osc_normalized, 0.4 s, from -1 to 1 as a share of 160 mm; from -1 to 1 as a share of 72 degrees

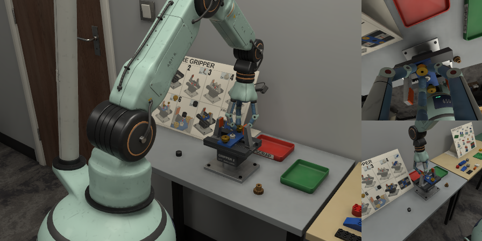R 465 152 928, -15 -5 -99, -52 -84 12, 27, tips 0 -20 145, 19 11 147, -18 12 147. Base. Camera -366 -781 1562, 48 75 -44, 83 -55 -3

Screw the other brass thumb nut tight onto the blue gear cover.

[0.000, -0.002, 0.011, 0.102, 0.033, 0.698, 0.61, 0.000, 0.002, -0.006, 0.000, 0.000, 0.000, 0.000, 0.000, 0.000, 0.000, 0.000, 0.000]
